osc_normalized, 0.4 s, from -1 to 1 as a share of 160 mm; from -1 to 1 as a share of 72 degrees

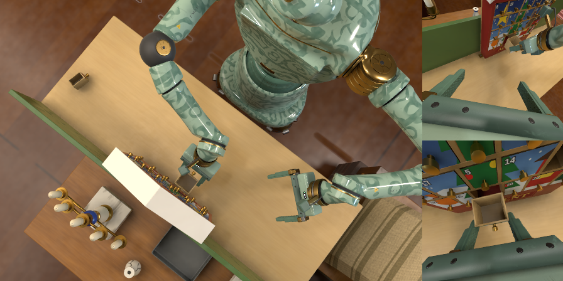R 606 26 117, 55 0 -84, 0 -100 0, 59. L 500 262 250, 53 -47 -71, -66 -75 0, 110. Base. Camera 569 84 1335, -8 -6 -100, -62 79 0

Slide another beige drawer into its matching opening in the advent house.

[0.018, -0.002, 0.000, 0.001, 0.002, 0.000, 0.11, 0.000, 0.000, 0.000, 0.000, 0.000, 0.000, -1.00, 0.000, 0.000, 0.000]
